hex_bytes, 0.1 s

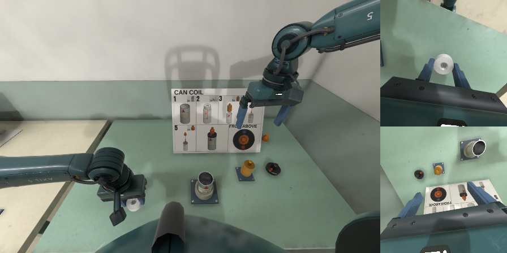R 204 264 313, 0 100 0, -99 0 -10, 110. L -182 474 171, 0 100 0, -99 0 -11, 45. Base. Camera 1343, 0 67 75, 100 0 0

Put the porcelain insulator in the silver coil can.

8008008008008008000007F57DC721800800800A23800800800
